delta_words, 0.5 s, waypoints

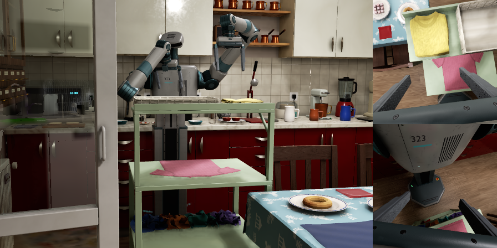R -96 74 2538, 14 88 45, 97 -3 -25, 128. L 231 -30 2214, 5 97 -25, -98 0 -20, 128. Base. Camera 1301, 0 12 99, 100 -1 0

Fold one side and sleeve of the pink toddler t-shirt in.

R right 60 down 160 near 104 tipnear 25 ccw 7 tipright 2 L right 0 B500500500
